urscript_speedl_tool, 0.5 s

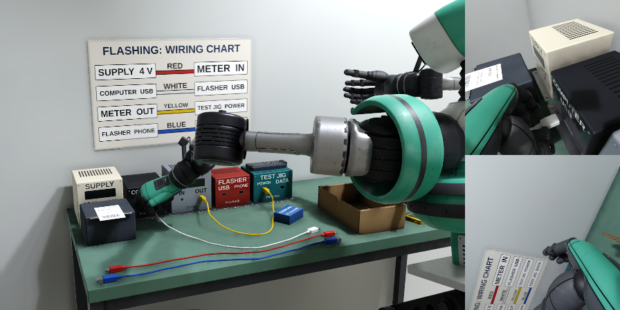R 305 150 1397, -95 -11 28, 22 39 90, 96, tips 15 -12 123, 21 106 124, 4 106 125, -13 107 122, -28 104 102. L -219 496 1343, -19 88 43, 94 4 33, 4, tips 19 -33 107, 18 -59 108, 7 -46 62, -11 -44 55, -22 -42 50. Base. Camera 527, 0 25 97, 100 0 0

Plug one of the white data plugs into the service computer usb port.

speedl(in_tool([0.000, 0.000, 0.000, 0.00, 0.00, 0.00]), a=5) # right
rq_move(0) # right
set_thumb([0.000, 0.000, 0.000]) # right
set_index([0.000, 0.000, 0.000]) # right
set_middle([0.000, 0.000, 0.000]) # right
set_ring([0.000, 0.000, 0.000]) # right
set_little([0.000, 0.000, 0.000]) # right
speedl(in_tool([0.010, -0.007, 0.008, 0.00, 0.00, 0.00]), a=5) # left
rq_move(255) # left
set_thumb([0.000, 0.000, 0.000]) # left
set_index([0.000, 0.000, 0.000]) # left
set_middle([0.000, 0.002, 0.003]) # left
set_ring([0.000, 0.000, 0.000]) # left
set_little([0.000, 0.000, 0.000]) # left
set_base([0.000, 0.000, 0.002])
